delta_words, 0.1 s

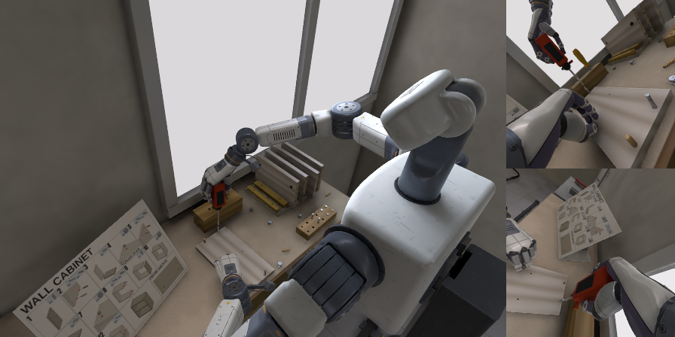R -90 825 843, -3 100 0, -90 -3 -44, 36, tips 12 23 124, 21 73 125, 5 75 125, -12 69 121, -28 71 109. L -38 997 670, -10 90 42, 21 43 -88, 2, tips 15 -39 124, 24 -56 125, 6 -56 125, -10 -41 66, -21 -39 59. Base. Camera 1031, 2 64 77, 100 -4 0

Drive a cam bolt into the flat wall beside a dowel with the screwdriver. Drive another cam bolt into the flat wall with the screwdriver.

R left 1 up 2 ccw 10 close 15t504532489i499481495m500486496r500500500l500500500 L left 1 down 9 near 2 tipnear 1 open 19t499520503m500500500r500500499l500500500 B500500500
